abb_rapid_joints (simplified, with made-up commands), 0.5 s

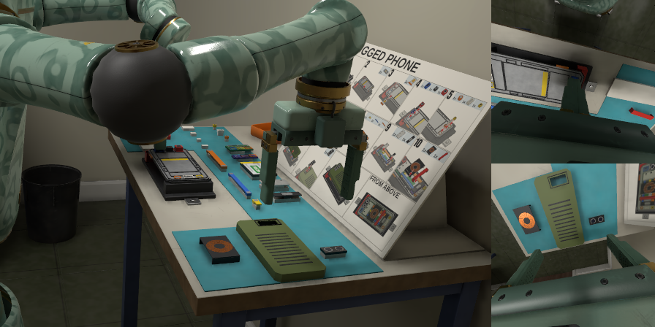R joints 113 66 -87 99 -128 122 -99, 529 -386 109, 0 0 -100, 100 1 0, 110. L joints 112 18 -95 116 124 -101 130, 416 21 47, 0 0 -100, -2 100 0, 0. Torso joints 181. Base. Camera 168 -1055 403, 35 88 -33, 94 -34 10
T_ROB_R: MoveAbsJ [112.6,66.0,-86.8,98.5,-128.3,121.7,-99.4], v10, fine, tool0;
T_ROB_R: g_MoveTo 110.0;
T_ROB_L: MoveAbsJ [112.0,17.9,-95.5,116.0,124.5,-101.5,130.3], v10, fine, tool0;
T_ROB_L: g_MoveTo 0.0;
Set_torso [180.7];
Set_base [0.0,0.0,0.0];

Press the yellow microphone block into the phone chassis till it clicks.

T_ROB_R: MoveAbsJ [112.6,66.1,-86.8,98.6,-128.3,121.7,-99.4], v10, fine, tool0;
T_ROB_L: MoveAbsJ [113.9,24.7,-94.4,114.8,128.3,-103.8,123.2], v150, fine, tool0;
T_ROB_L: g_MoveTo 24.0;
